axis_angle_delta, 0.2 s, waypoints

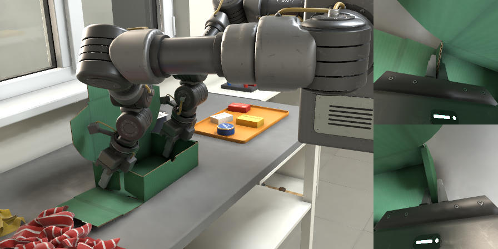R 580 -122 24, 42 -5 -91, -11 -99 0, 9. L 639 112 23, 51 2 -86, 1 -100 -2, 3. Base. Camera -42 932 547, 44 -83 -34, -89 -45 -4

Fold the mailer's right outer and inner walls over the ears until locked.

right position: 2.7 -2.8 -0.2; rotation: -0.04 -0.28 0.96 6.4; gripper: 0.0
left position: -0.6 -2.2 -0.6; rotation: -0.28 -0.70 -0.65 2.3; gripper: 0.0
base: 0.0 0.0 0.0
